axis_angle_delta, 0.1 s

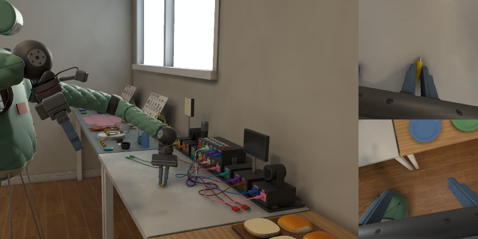R 394 -525 352, 41 8 -91, 20 -98 0, 110. L 687 69 16, -13 -41 -90, -95 32 0, 10. Base. Camera 498 -1392 549, 17 97 -17, 99 -17 2

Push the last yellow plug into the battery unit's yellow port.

right position: 0.0 0.0 0.0
left position: 0.0 0.0 0.9; rotation: -0.46 -0.88 0.05 0.1; gripper: 0.0
